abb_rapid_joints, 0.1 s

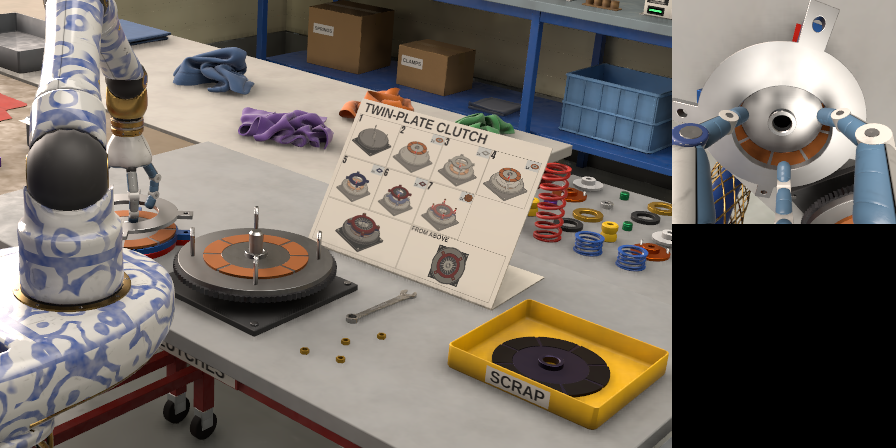R joints -53 52 -14 81 15 49 93, 457 377 69, -1 -1 -100, 51 -86 0, 87, tips 0 -53 147, 43 25 147, -45 26 147. Torso joints 594. Base. Camera -734 -1134 822, 71 60 -37, 66 -75 6
MoveAbsJ [-52.5,52.5,-14.2,81.2,15.0,48.5,93.1], vmax, fine, tool0;
g_MoveTo 86.6;
Set_thumb [0.0,-52.6,147.0];
Set_index [43.3,24.9,146.7];
Set_middle [-44.5,25.5,147.0];
Set_torso [593.8];
Set_base [0.0,0.0,0.0];

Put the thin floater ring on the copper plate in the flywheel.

MoveAbsJ [-51.2,47.8,-14.6,85.7,14.4,48.8,91.1], vmax, fine, tool0;
g_MoveTo 142.1;
Set_thumb [0.0,-98.9,134.6];
Set_index [85.4,59.5,129.7];
Set_middle [-87.6,55.8,130.0];
Set_base [0.1,0.1,0.0];
